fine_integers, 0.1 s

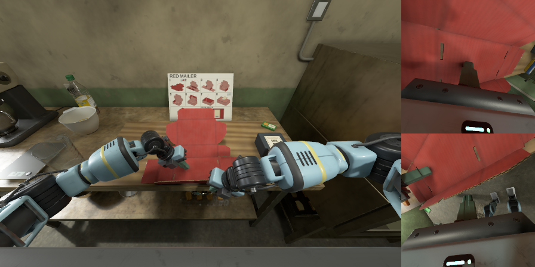R 359 -47 937, 24 37 -90, -20 -89 -42, 0. L 476 67 908, 9 -51 -86, 1 -86 51, 0. Base. Head 0 42. Camera 122 0 1429, 74 0 -67, 0 -100 0
35932,-4662,93734,-26983,3505,-2733,0,47569,6702,90777,26055,424,1159,0,0,0,0,1,7336

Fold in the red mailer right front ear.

35362,-8077,92988,-25825,4393,-1900,3,47430,6737,89480,26195,447,1022,493,7,-1,0,7,7335
